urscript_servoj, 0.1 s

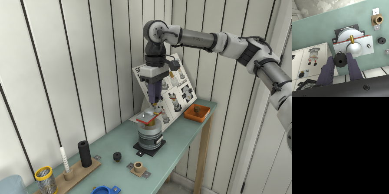R joints 49 109 -72 107 -66 100 -128, 676 65 189, 0 0 -100, -19 98 0, 27. Torso joints 526. Camera 276 469 445, 68 -61 -41, -67 -74 -2
servoj([0.8578, 1.9034, -1.2619, 1.8625, -1.1586, 1.7531, -2.2389])
rq_move(193)
set_torso([0.526])

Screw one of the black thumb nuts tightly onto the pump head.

servoj([0.8581, 1.9004, -1.2653, 1.8629, -1.1622, 1.7514, -2.2405])
rq_move(219)
